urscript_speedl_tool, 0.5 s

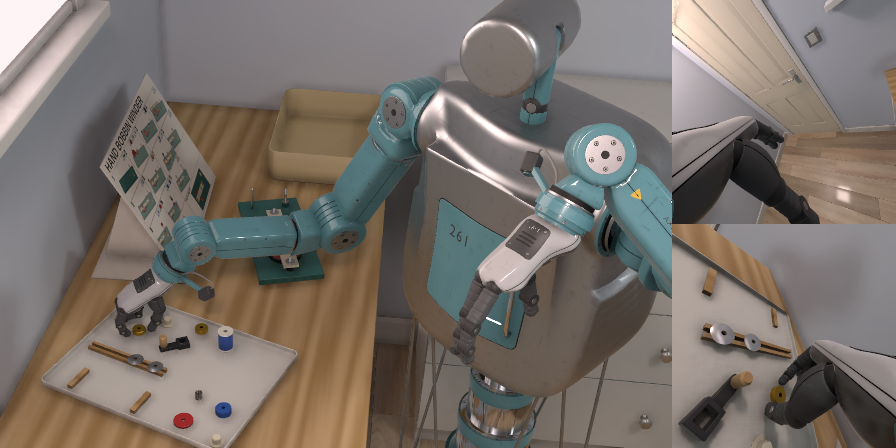R -312 1168 1388, -8 98 19, -92 -1 -38, 18, tips 15 24 124, 15 69 125, 7 44 67. L 215 684 839, 0 100 0, 76 0 65, 96, tips 15 12 123, 21 -106 124, 4 -106 125. Base. Camera 1188, 3 55 83, 100 -5 0

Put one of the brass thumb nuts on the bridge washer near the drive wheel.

speedl(in_tool([-0.029, -0.002, -0.043, 0.00, 0.00, 0.00]), a=5) # right
rq_move(205) # right
set_thumb([0.000, -0.003, 0.000]) # right
set_index([0.000, 0.000, 0.000]) # right
set_middle([0.000, 0.000, 0.013]) # right
speedl(in_tool([0.000, 0.000, 0.000, 0.00, 0.00, 0.00]), a=5) # left
rq_move(0) # left
set_thumb([0.000, 0.000, 0.000]) # left
set_index([0.000, 0.000, 0.000]) # left
set_middle([0.000, 0.000, 0.000]) # left
set_base([0.000, 0.000, 0.000])
